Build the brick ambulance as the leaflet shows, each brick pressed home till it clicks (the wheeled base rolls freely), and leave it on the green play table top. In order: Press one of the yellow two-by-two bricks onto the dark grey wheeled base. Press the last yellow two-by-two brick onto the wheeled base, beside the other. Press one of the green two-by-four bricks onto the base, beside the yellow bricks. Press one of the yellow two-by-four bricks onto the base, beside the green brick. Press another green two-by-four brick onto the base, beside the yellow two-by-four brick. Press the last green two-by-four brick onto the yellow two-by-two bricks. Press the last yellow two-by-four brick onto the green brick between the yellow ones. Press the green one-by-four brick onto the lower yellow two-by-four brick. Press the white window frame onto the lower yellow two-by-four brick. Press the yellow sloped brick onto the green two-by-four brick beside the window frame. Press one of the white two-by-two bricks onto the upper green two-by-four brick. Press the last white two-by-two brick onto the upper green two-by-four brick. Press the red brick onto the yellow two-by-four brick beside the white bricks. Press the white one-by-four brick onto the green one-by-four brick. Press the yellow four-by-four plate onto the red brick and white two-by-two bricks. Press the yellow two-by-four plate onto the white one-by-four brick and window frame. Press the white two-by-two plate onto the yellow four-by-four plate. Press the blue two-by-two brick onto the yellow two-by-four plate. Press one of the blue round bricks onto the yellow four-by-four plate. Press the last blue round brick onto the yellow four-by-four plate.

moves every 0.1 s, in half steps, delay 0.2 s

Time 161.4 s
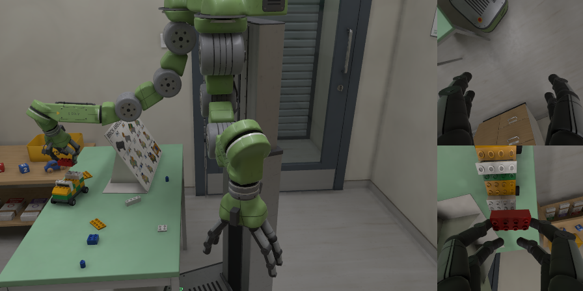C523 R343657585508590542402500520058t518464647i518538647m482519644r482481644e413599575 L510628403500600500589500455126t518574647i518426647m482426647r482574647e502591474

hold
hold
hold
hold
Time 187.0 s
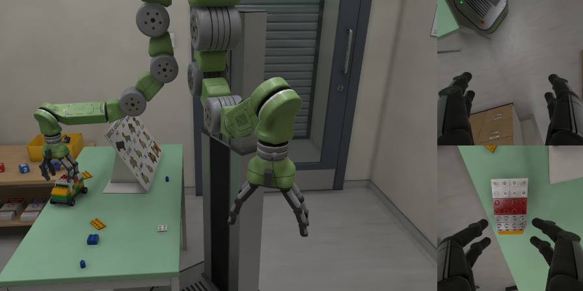C523 R343666562500600502598501482074t519455647i518545646m482545647r482455646e418593575 L524609408500600500596500473126t518574647i518426647m482426647r482574647e502574477

Rt500476500i500524500m500524500r500476500
Rt500483499i500520498m500520498r500480498
Rt500488498
Rt500493499
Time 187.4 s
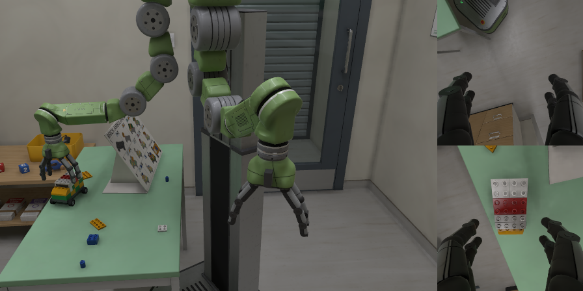C523 R343666562500600502598501482116t519434648i518566648m482567648r482434648e418593575 L524609408500600500596500473126t518574647i518426647m482426647r482574647e502574477

Rt500497499
hold
R499498508500506500500t500508500i500494500m500495500r500505500
R491496519500520500500t500512500i500489500m500489500r500511500
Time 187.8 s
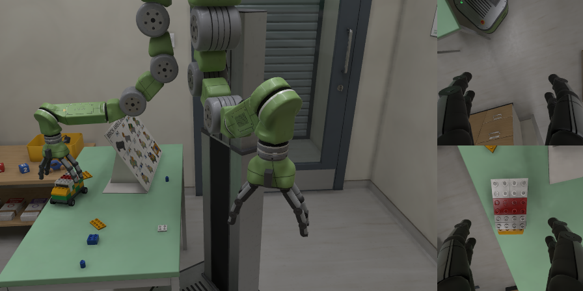C523 R343666562500600502598501482126t519425647i518573647m482574647r482427647e418593575 L524609408500600500596500473126t518574647i518426647m482426647r482574647e502574477

R483494534500536500500t500511500i500488500m500489500r500512500
R474492550500554500500t500509499i500489499m500490499r500511499
R471490560500564500500t500506500i500489500m500490500r500511500
R470488565500568500500t500505500i500489500m500489500r500511500
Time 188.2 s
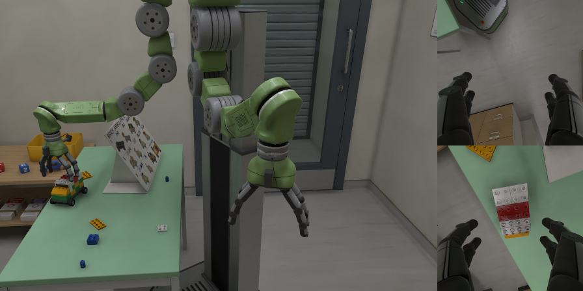C523 R340665567500600502593501464107t519438647i518562647m482563647r482438647e416593575 L524609408500600500596500473126t518574647i518426647m482426647r482574647e502574477

R472490567501570502500t500505500i500488500m500488500r500512500
R474492567501570502500t500507499i500488496m500489499r500512497
R479494567500570500500t500508499i500489493m500489494r500511493
R483498569500570500500t500508500i500494495m500495498r500506496
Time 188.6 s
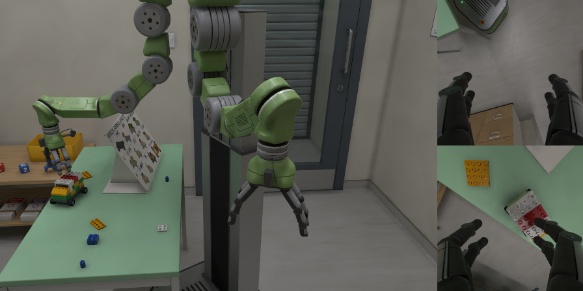C523 R334663581501600501564501423086t519445647i518548647m482549647r482452647e410592578 L524609408500600500596500473126t518574647i518426647m482426647r482574647e502574477

R491506570501570502500t500509498i500498497m500495495r500503496
R500516569501570502500t500509494
R510524566501570502500t500504501i500490498m500488497r500511497
R519528560500570500500t500501499i500500499m500500499r500500499
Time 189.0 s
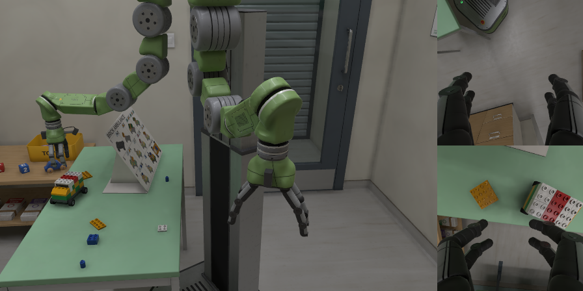C523 R331664595501600501517500402066t519456645i518539641m482540642r482461641e406591583 L524609408500600500596500473126t518574647i518426647m482426647r482574647e502574477

R525534556501570502500t500504499i500495499m500496499r500504499
R527538552501570502500t500514495i500487497m500487496r500512497
R531540547501568502500t500501497i500503501m500503500r500496501
R532542541501566502500i500507501
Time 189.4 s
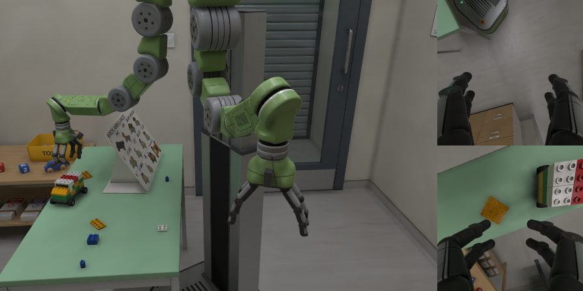C523 R334670607501600500467500406056t519462643i518535639m482535640r482466639e406593587 L524609408500600500596500473126t518574647i518426647m482426647r482574647e502574477

R529538534500556500500
R522530524500542500500
R513518515501526502500
R507506507501512502500
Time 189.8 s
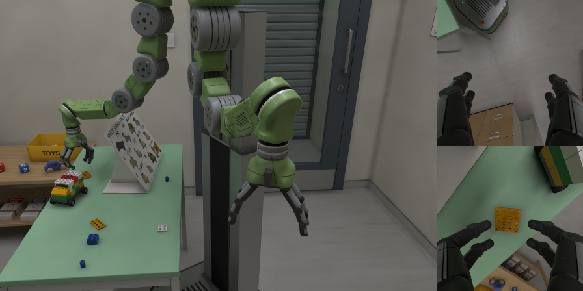C523 R340679615501600499430500429060t519462641i518538640m482538640r482462640e409595590 L524609408500600500596500473126t518574647i518426647m482426647r482574647e502574476

R503500500
hold
hold
R500532497
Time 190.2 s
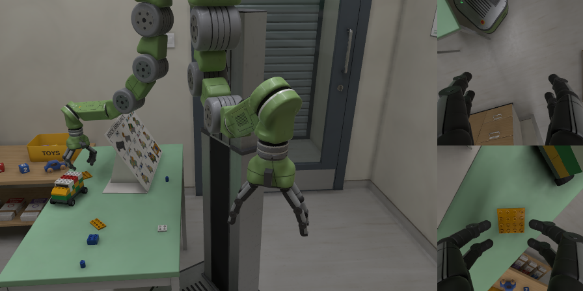C523 R341680617500600500424500435061t519461641i518539640m482538640r482461640e410596590 L524609408500600500596500473126t518574647i518426647m482426647r482574647e502574477

R501560494
R499558496
R499538498
R501524502
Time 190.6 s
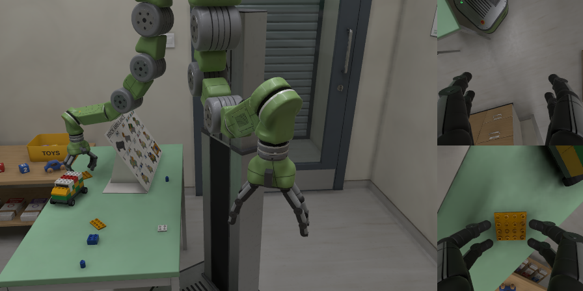C523 R341688616501600500424500435061t519461641i518539640m482538640r482461640e408596591 L524609408500600500596500473126t518574647i518426647m482426647r482574647e502574477

R503516500t500502497i500497496m500498496r500503496
R503508500t500507492i500492491m500492491r500508491
R504506499t500506496i500488492m500497498r500507496
R503504500t500502500i500497502m500497502r500503502
